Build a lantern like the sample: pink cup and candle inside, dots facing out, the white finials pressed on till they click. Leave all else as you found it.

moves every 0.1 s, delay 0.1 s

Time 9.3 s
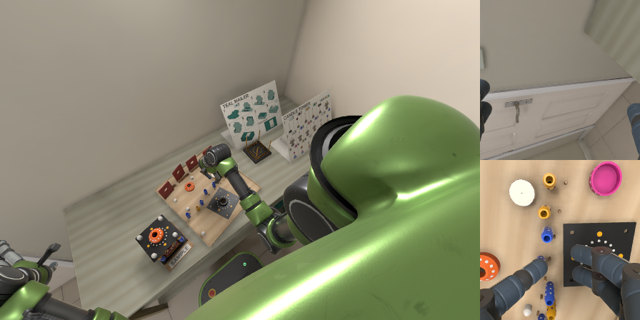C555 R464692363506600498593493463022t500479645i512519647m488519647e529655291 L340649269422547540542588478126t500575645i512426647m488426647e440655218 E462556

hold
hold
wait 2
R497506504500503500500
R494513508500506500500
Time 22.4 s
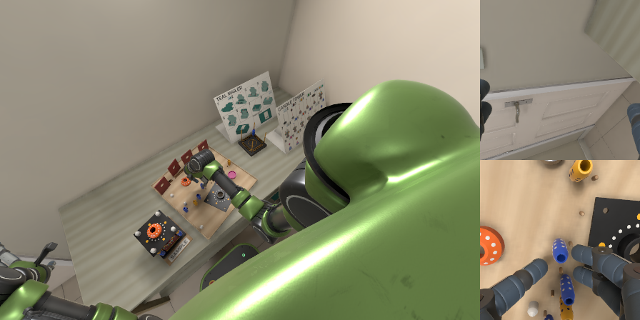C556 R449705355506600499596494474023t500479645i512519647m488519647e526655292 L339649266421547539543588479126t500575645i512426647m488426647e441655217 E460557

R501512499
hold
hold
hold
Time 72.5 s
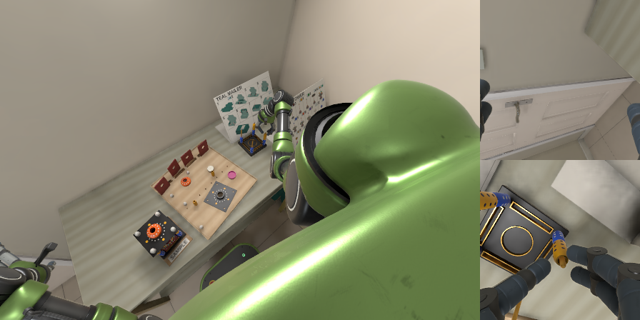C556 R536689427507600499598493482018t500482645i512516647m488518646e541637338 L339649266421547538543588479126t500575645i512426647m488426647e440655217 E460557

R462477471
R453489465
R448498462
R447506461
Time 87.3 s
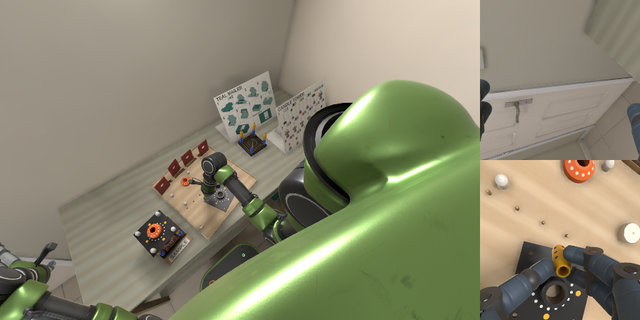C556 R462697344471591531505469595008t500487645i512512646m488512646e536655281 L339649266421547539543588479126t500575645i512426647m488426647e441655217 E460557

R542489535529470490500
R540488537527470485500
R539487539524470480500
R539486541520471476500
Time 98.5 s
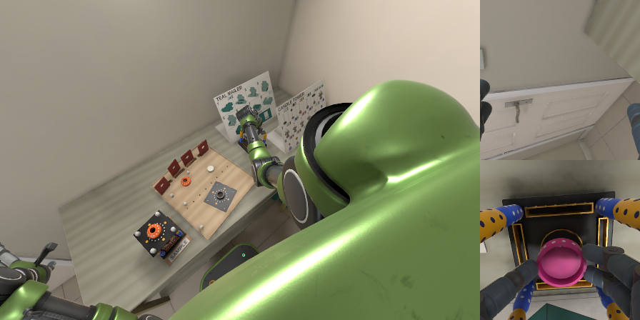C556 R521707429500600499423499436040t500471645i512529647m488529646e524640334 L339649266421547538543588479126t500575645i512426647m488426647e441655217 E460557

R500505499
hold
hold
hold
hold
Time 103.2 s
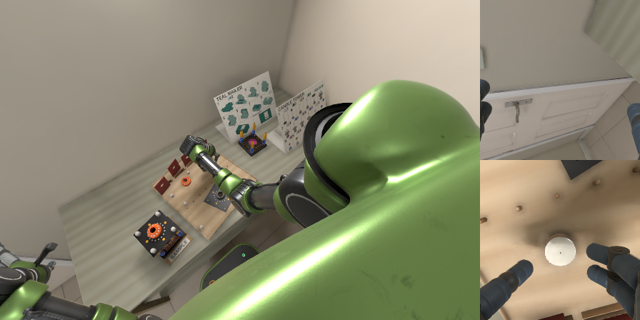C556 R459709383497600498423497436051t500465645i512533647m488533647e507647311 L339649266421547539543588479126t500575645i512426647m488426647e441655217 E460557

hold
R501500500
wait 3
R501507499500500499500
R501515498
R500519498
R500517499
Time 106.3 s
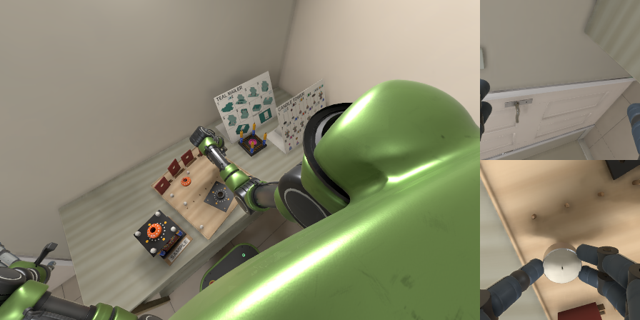C556 R472703393498600498422497437030t500477645i512524647m488524647e512647314 L339649266421547539543588479126t500575645i512426647m488426647e441655217 E460557

R550483537501502500500
R551483536501503500500
R551483536
R551484536500502500500
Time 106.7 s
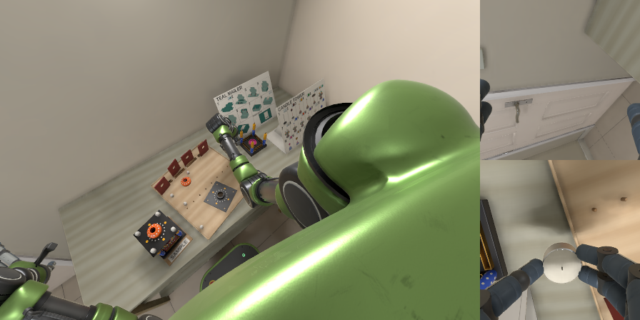C556 R490697406498600498421497439030t500476645i512524647m488524647e516646319 L339649266421547539543588479126t500575645i512426647m488426647e441655217 E460557

R551484537500502500500
R550486536500502499500
R549488535500502499500
R542492530501502500500
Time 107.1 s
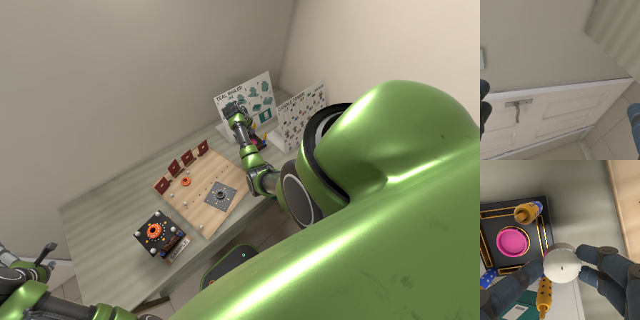C556 R507692419497600498419496441030t500476645i512524647m488524647e521643328 L339649266421547539543588479126t500575645i512426647m488426647e441655217 E460557

R534498523
R521509514501501500500
R510521506
R503533501
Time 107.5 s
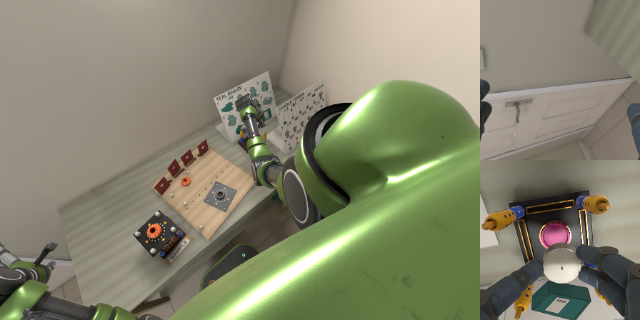C556 R520692428497600498418496443030t500476645i512524647m488524647e524639334 L339649266421547539543588479126t500575645i512426647m488426647e441655217 E460557

R501540499
R500536498
R500526498
R500514499
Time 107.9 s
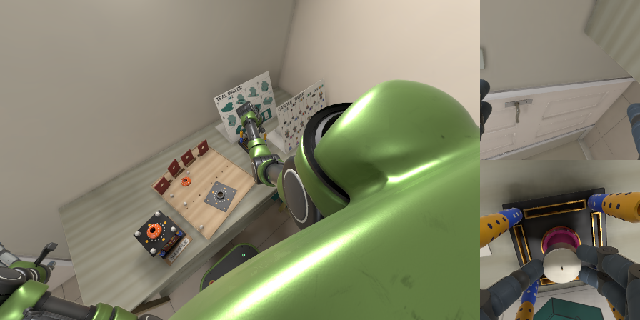C556 R521704429498600498418497443030t500476645i512524647m488524647e525639336 L339649266421547539543588479126t500575645i512426647m488426647e441655217 E460557

hold
hold
hold
hold
hold
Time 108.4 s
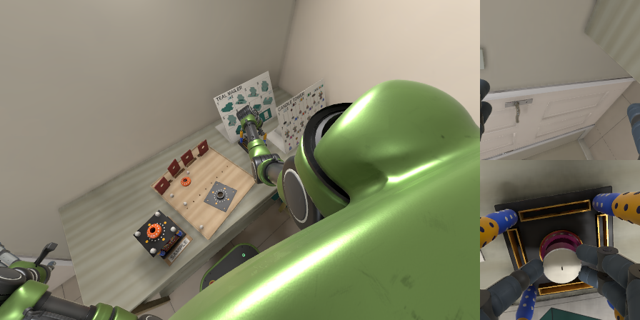C556 R521708429498600498418497443030t500476645i512524647m488524647e524638336 L339649266421547538543588479126t500575645i512426647m488426647e441655217 E460557

R500499498
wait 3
R499500499499500499500
R499503499498500499500
R499505500498500499500
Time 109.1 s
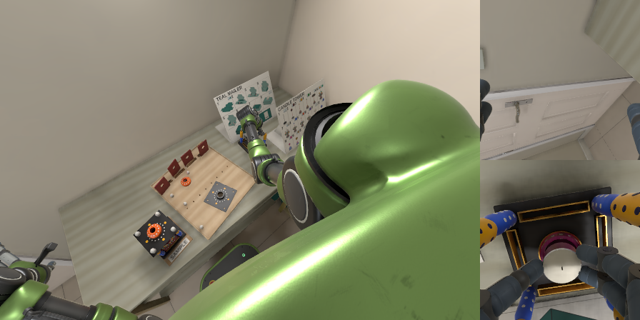C556 R521708429498600498418497443030t500476645i512524647m488524647e524638336 L339649266421547538543588479126t500575645i512426647m488426647e441655217 E460557

R500507500
R500508499
R500508498
R500505499
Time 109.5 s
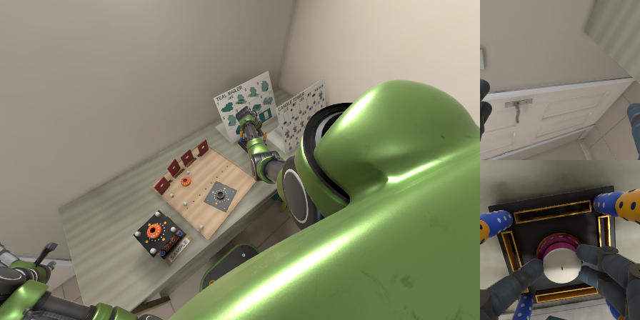C556 R520711429499600496418497443030t500476645i512524647m488524647e524637338 L339649266421547538543588479126t500575645i512426647m488426647e441655217 E460557

hold
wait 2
Rt500504499i500496499m500496499
R501499499t500501500i500500501m500500501
R501498499t500499500i500502500m500502500
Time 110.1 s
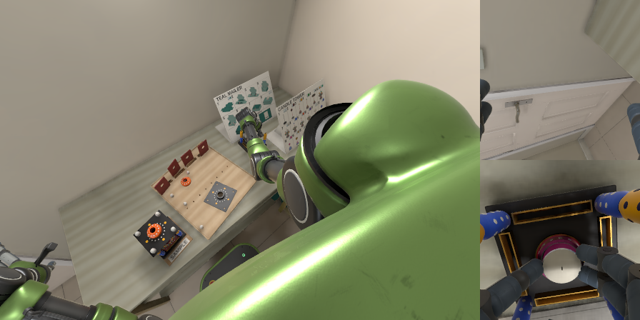C556 R520712429499600496418497443030t500476645i512524647m488524646e524637338 L339649266421547538543588479126t500575645i512426647m488426647e441655217 E460557

R500496499t500497500i500503500m500503500
R500489499t500496500i500504500m500504500
R500479499t500495500i500504500m500505500
R500465498500501501500t500496500m500503500
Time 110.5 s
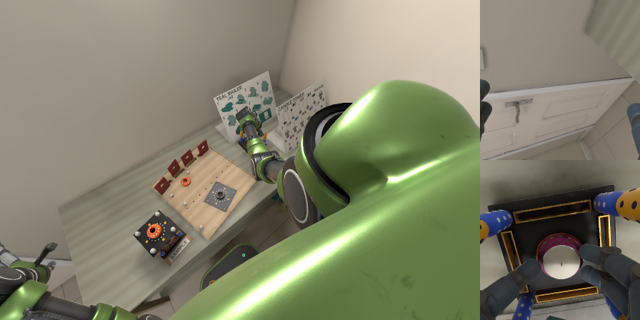C556 R520710429499600496418497443038t500472645i512527647m488528647e524637338 L339649266421547538543588479126t500575645i512426647m488426647e441655217 E460557

R498453498499504502500
R492444497498509504500
R485442496497513505500
R476450493496517507500
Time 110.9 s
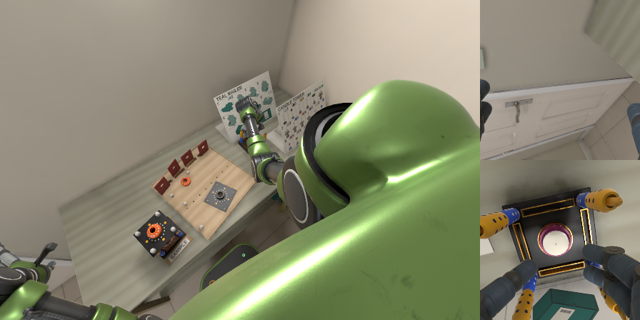C556 R519694428495600495414494449043t500469646i512530647m488530647e524638337 L339649266421547538543588479126t500575645i512426647m488426647e441655217 E460557

R468461491496519508500
R463474489496520509500
R461483488497520510500
R462491488497520510500
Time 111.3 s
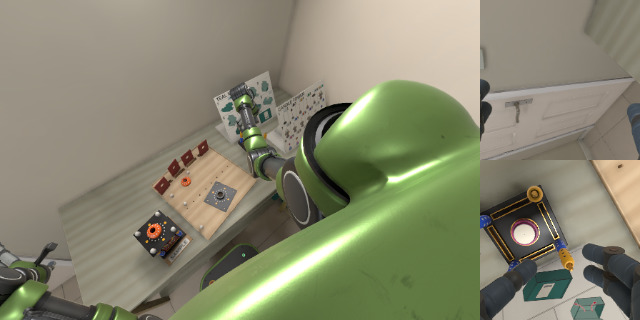C556 R507681425484599494406483470043t500469646i512530647m488530647e521635340 L339649266421547538543588479126t500575645i512426647m488426647e441655217 E460557

R461497488498520511500
R462502488499520511500
R462505487500519511500
R462506487501519511500
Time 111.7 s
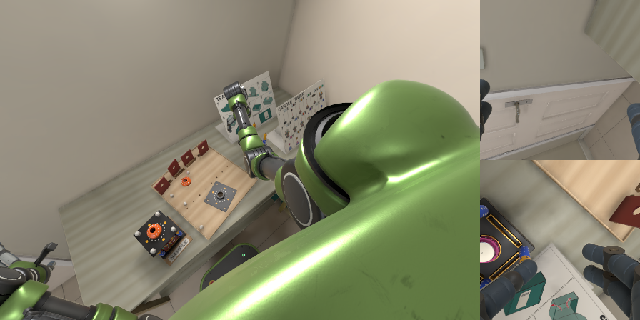C556 R493680422471596498405470494043t500469646i512530647m488530647e518634340 L339649266421547538543588479126t500575645i512426647m488426647e441655217 E460557

R462506487502519511500
R462507487502520511500
R462508487502520510500
R460508487502520510500
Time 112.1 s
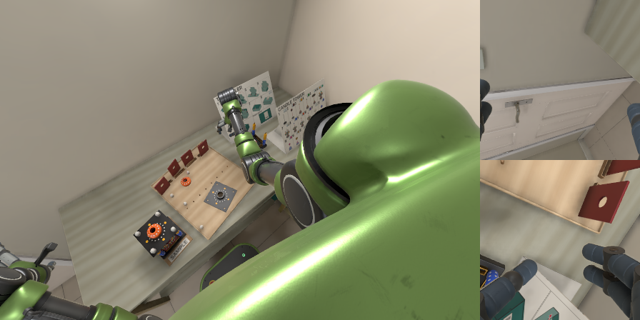C556 R479683418459591508410458516043t500469646i512530647m488530647e516637336 L339649266421547538543588479126t500575645i512426647m488426647e441655217 E460557

R459509486502520510500
R457510485503520510500
R457512485503520509500
R459514486503519508500
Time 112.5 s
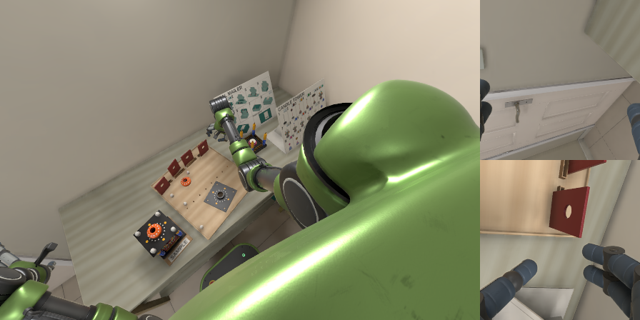C556 R464686413453585522422448535043t500469646i512530647m488530647e513640330 L339649266421547538543588479126t500575645i512426647m488426647e441655217 E460557

R462516487503517507500
R471516490503513506500
R481514494503509504500
R492509497
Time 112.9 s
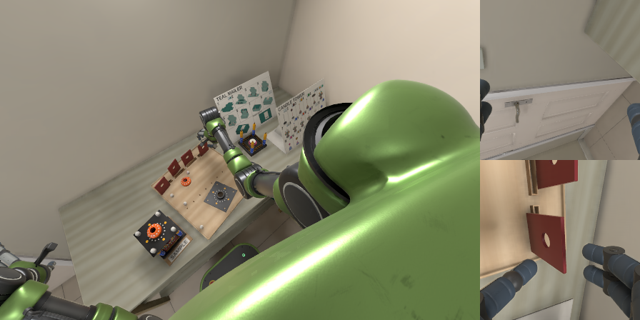C556 R452691410452581533433441546043t500469646i512530647m488530647e511642325 L339649266421547538543588479126t500575645i512426647m488426647e441655217 E460557

R498505498
hold
hold
hold
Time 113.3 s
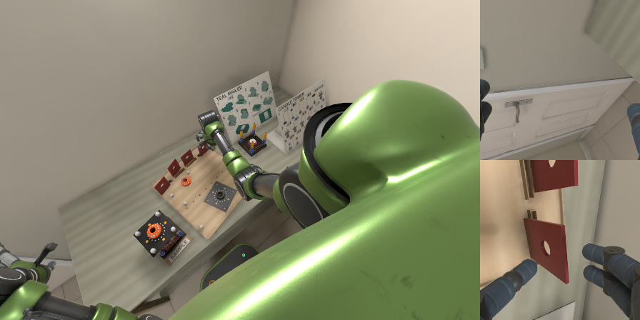C556 R450694409452580536436439548043t500469646i512530647m488530647e510643324 L339649266421547539543588479126t500575645i512426647m488426647e441655217 E460557

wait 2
Rt500503501i500505500m500506500
Rt500506500
Rt500507499i500505500m500506500
Rt500508499i500505500m500506500
Rt500507499i500505500m500505500
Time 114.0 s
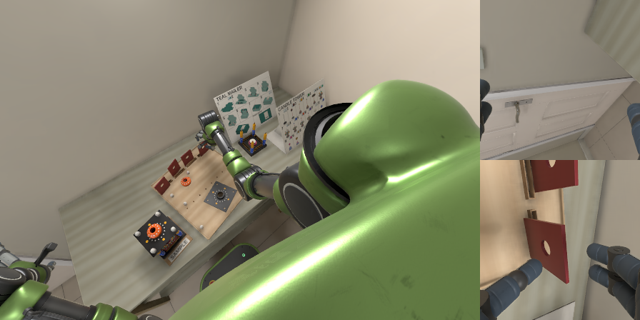C556 R450694410452580536436439548043t500475645i512534647m488536647e510643324 L339649266421547539543588479126t500575645i512426647m488426647e441655217 E460557

Rt500506500i500505500m500505500
Rt500506500i500504500m500503500
Rt500506499
Rt500507499
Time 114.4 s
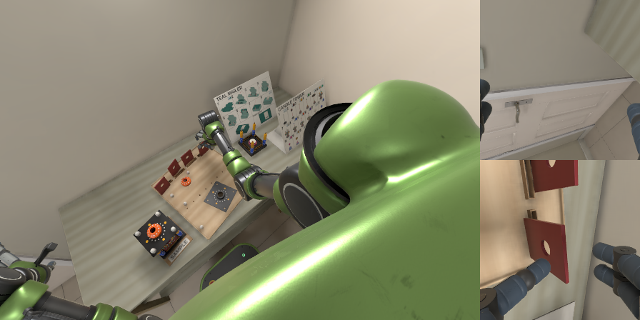C556 R450694410452580536436439548041t500482645i512539647m488540647e510643324 L339649266421547539543588479126t500575645i512426647m488426647e441655217 E460557

Rt500507498
Rt500507499
Rt500507498
Rt500506498
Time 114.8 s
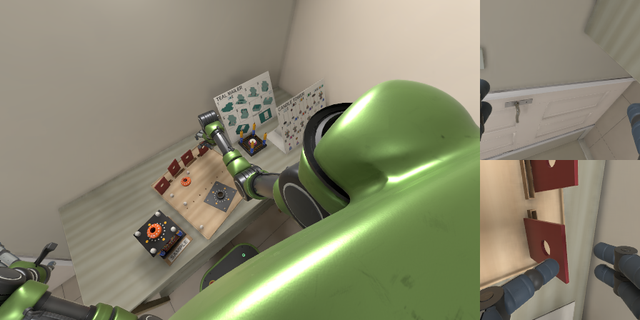C556 R450694410452580536436439548032t500491643i512540647m488541647e510643324 L339649266421547539543588479126t500575645i512426647m488426647e441655217 E460557

Rt500504500
Rt500506498
Rt500506498
Rt500506498
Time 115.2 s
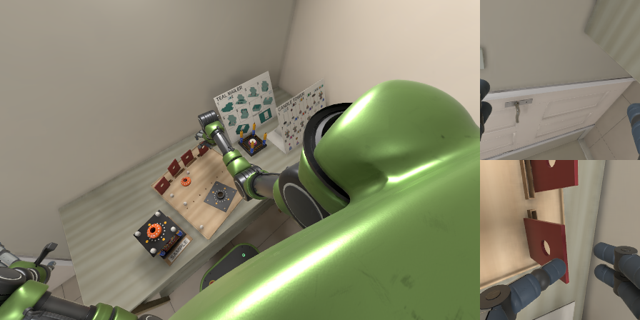C556 R450694410452580536436439548025t500498642i512540647m488541647e510643324 L339649266421547539543588479126t500575645i512426647m488426647e441655217 E460557

hold
Rt500502499
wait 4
R500507499500501500500
R499514499
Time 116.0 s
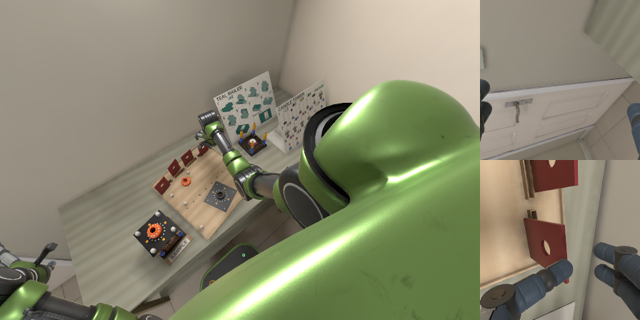C556 R450694410452580536436439548020t500503639i512540647m488541647e510643324 L339649266421547539543588479126t500575645i512426647m488426647e441655217 E460557

R499520499
R500521499
R501519499
R501515499
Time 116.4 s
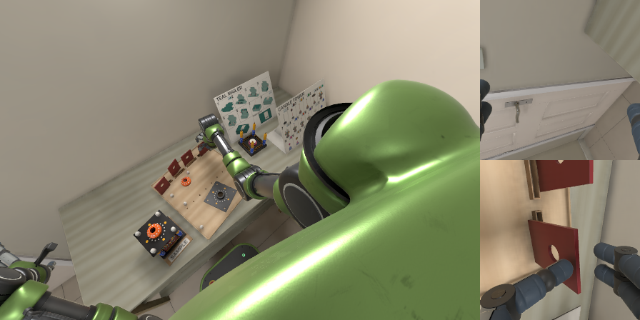C556 R449700410452580537437440549020t500503639i512540647m488541647e510642324 L339649266421547539543588479126t500575645i512426647m488426647e441655217 E460557

hold
R501503499
hold
hold
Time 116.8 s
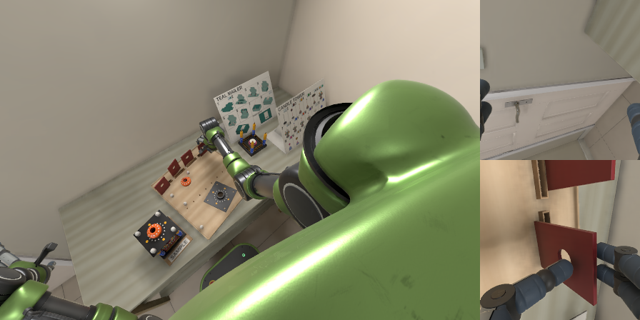C556 R450704409452580537437439548020t500503639i512540647m488541647e510642324 L339649266421547539543588479126t500575645i512426647m488426647e441655217 E460557

hold
Rt500507495i500493499m500494499
Rt500508494i500495500m500495500
Rt500508495i500495501
Rt500507495i500496501m500497501
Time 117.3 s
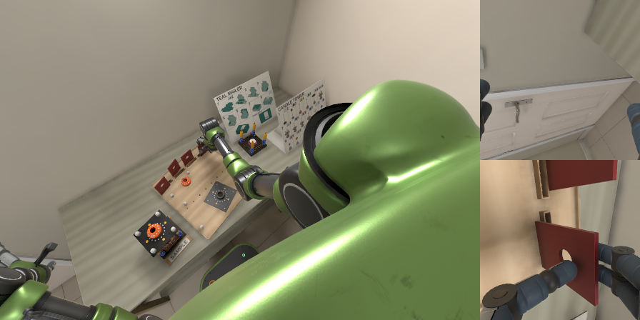C556 R450704409452580537437440549011t500508636i512536647m488537646e510643324 L339649266421547539543588479126t500575645i512426647m488426647e441655217 E460557

Rt500505496i500496501m500496501
Ri500495500
Rt500501498i500495500m500495500
Ri500494500m500495500
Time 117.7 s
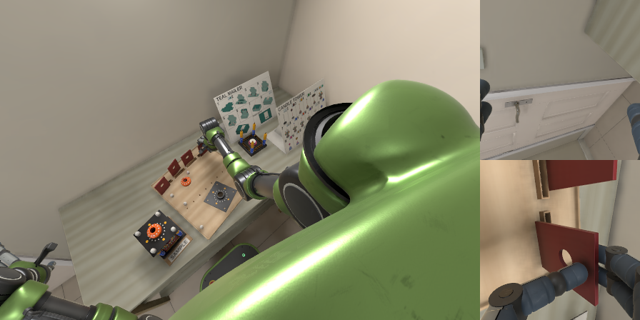C556 R450704409452580537437440549001t500515631i512532648m488533647e510643324 L339649266421547539543588479126t500575645i512426647m488426647e441655217 E460557

Ri500495500m500495500
Ri500495500m500495500
Ri500494499m500495500
Rt500501500i500493499m500495500
Rt500502499m500495499
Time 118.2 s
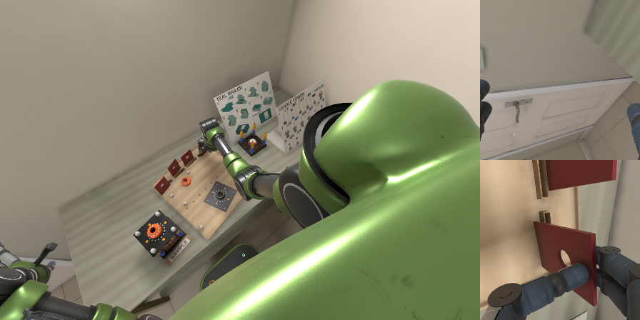C556 R450704409452580537437440548000t500515630i512527648m488528648e510643324 L339649266421547539543588479126t500575645i512426647m488426647e441655217 E460557

Rt500503499
Rt500504498
hold
R501500500
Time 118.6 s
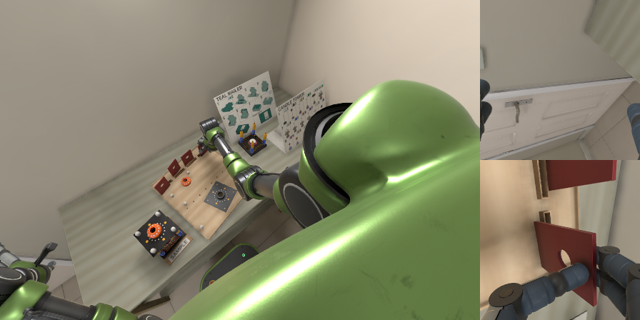C556 R450704409452580537437440548000t500515630i512526648m488527648e510643324 L339649266421547539543588479126t500575645i512426647m488426647e441655217 E460557

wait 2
R501492500
R502482500
R510471503500501500500
R520465506500502500500
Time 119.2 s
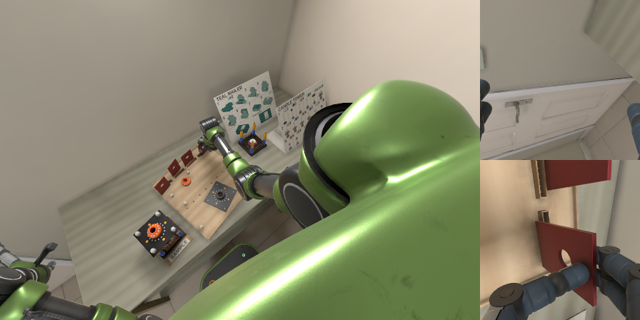C556 R450702409452580537437440549000t500515631i512527648m488528648e510643324 L339649266421547539543588479126t500575645i512426647m488426647e441655217 E460557

R532462511500504500500
R541462514501505501500
R548463515502505501500
R551465515504505502500
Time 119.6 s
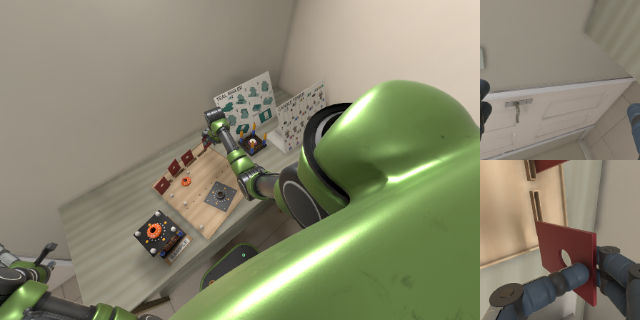C556 R459689413453580539439439551000t500515631i512527648m488528648e514643324 L339649266421547539543588479126t500575645i512426647m488426647e441655217 E460557

R552466515505505502500
R553467514507506503500
R553468513508506503500
R554469512509506502500
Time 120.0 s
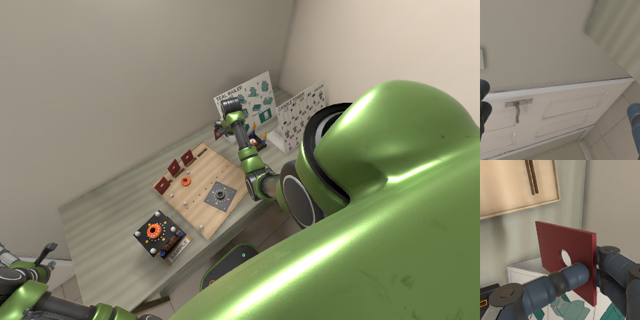C556 R477677419454576546444435551000t500515631i512527648m488528648e521645323 L339649266421547539543588479126t500575645i512426647m488426647e441655217 E460557

R553469513509506502500
R554470513509506501500
R553471514509506501500
R552473514508506500500
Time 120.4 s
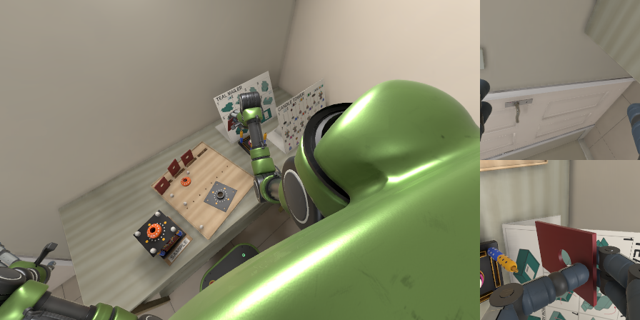C556 R496666424456569557449428548000t500515631i512527648m488528648e527647321 L339649266421547539543588479126t500575645i512426647m488426647e441655217 E460557

R546479514505505500500
R538487513502504499500
R524501510498503499500
R512516508495501499500
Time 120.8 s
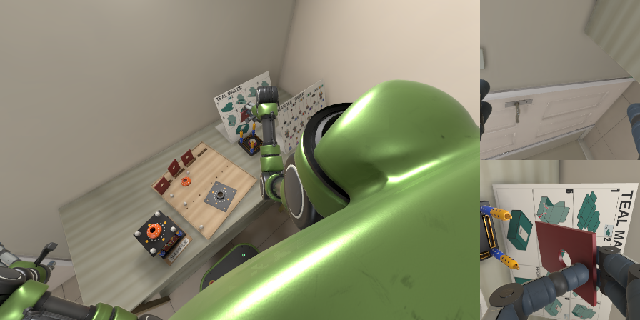C556 R513659429459565564452425545000t500515631i512527648m488528648e532646324 L339649266421547539543588479126t500575645i512426647m488426647e440655217 E460557

R503532507491500498500
R500543508488500498500
R499552507487501498500
R499557507488501498500
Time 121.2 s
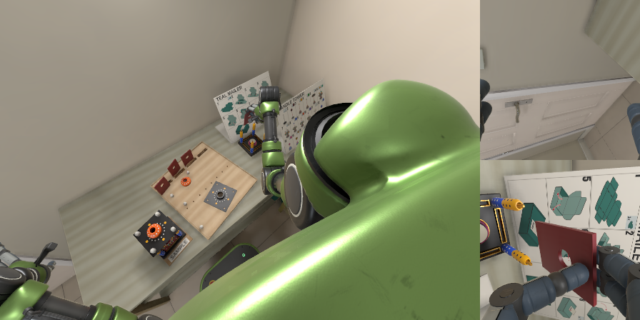C556 R516668432461571558451430553000t500515631i512527648m488528648e533644328 L339649266421547539543588479126t500575645i512426647m488426647e440655217 E460557

R500556505490500498500
R500551503493500499500
R500539501495500499500
R500527500
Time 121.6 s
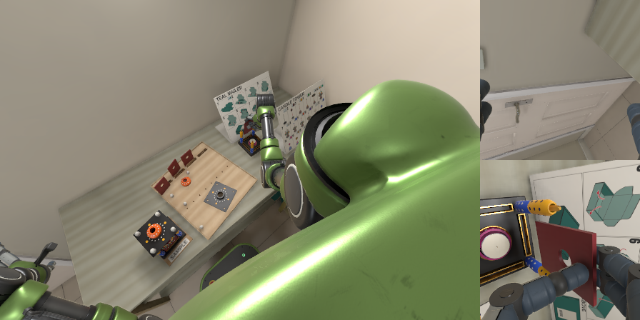C556 R516686434463579549450438561000t500515631i512527648m488528648e532641332 L339649266421547539543588479126t500575645i512426647m488426647e441655217 E460557

R500513500
hold
R500500499500500500500
hold
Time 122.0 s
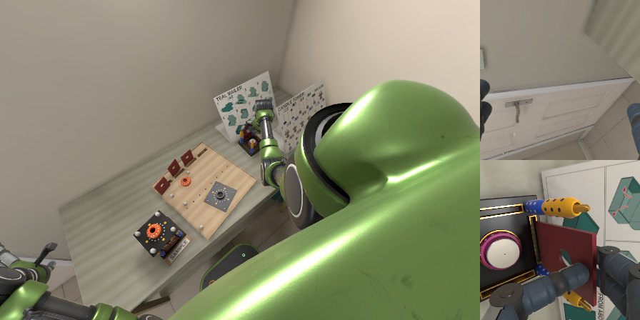C556 R516696435463580546450441563000t500515631i512527648m488528648e532641334 L339649266421547538543588479126t500575645i512426647m488426647e441655217 E460557

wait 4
R499498498
hold
hold
hold
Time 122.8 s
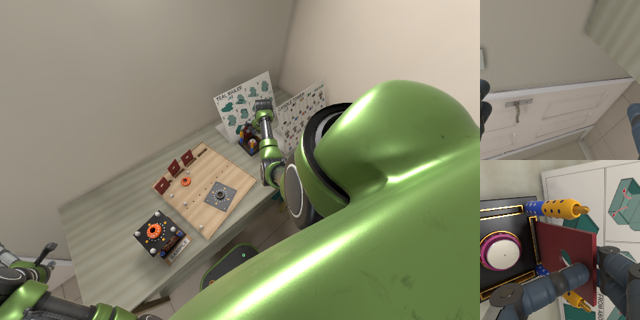C556 R515695435463581546450441563000t500515631i512527648m488528648e532641334 L339649266421547538543588479126t500575645i512426647m488426647e441655217 E460557

R499500499499500500500
R499502500498501499500
R499503500
R499504500
R500505499
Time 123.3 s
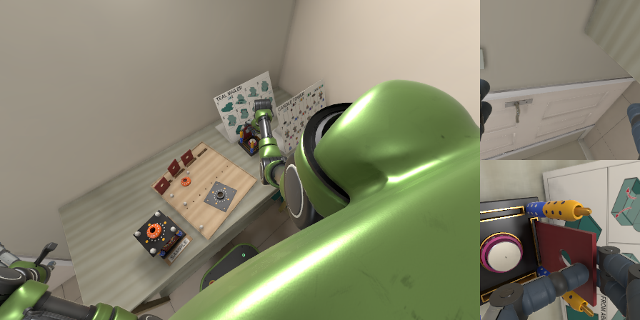C556 R515697435464582545450442565000t500515631i512527648m488528648e532640335 L339649266421547538543588479126t500575645i512426647m488426647e441655217 E460557

R500506499
R500508499
R500508499
R500506499
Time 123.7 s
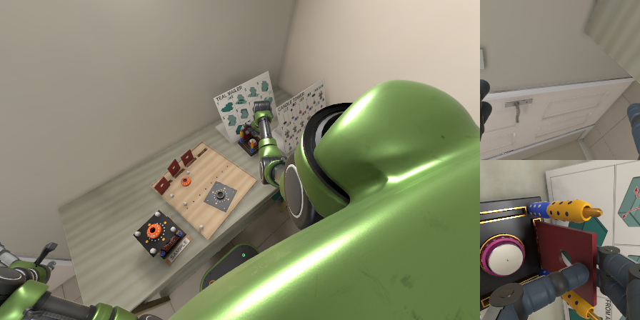C556 R515699435464582545450442565000t500515631i512527648m488528648e532640335 L339649266421547538543588479126t500575645i512426647m488426647e441655217 E460557

hold
hold
hold
Rt500493505i500505500m500506500
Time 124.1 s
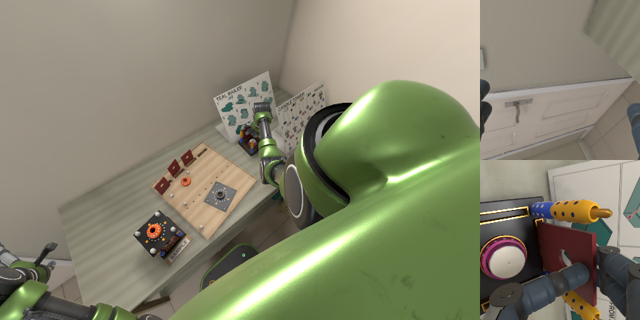C556 R515701435464582545450442565000t500515631i512527648m488528648e532640335 L339649266421547538543588479126t500575645i512426647m488426647e441655217 E460557

Rt500492506i500507501m500507501
Ri500507501m500507501
Rt500492505i500505500m500506500
Rt500494504i500503499m500503499
